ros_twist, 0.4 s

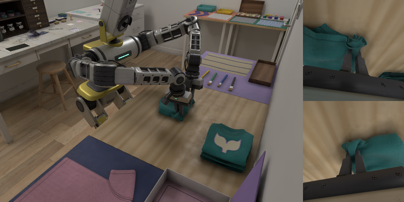R 482 -8 36, 3 20 -98, -99 -15 -6, 10. L 464 102 34, 13 -28 -95, 99 14 10, 10. Base. Camera 909 -738 660, -53 64 -56, 77 64 1

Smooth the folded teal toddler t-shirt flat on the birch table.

right_twist: {linear: {x: 0.019, y: 0.003, z: -0.024}, angular: {x: 0.00, y: 0.00, z: 0.00}}
right_gripper: {position: 0.008}
left_twist: {linear: {x: 0.018, y: 0.004, z: -0.025}, angular: {x: 0.00, y: 0.00, z: 0.00}}
left_gripper: {position: 0.008}
cmd_vel: {linear: {x: 0.000, y: 0.000}, angular: {z: 0.000}}
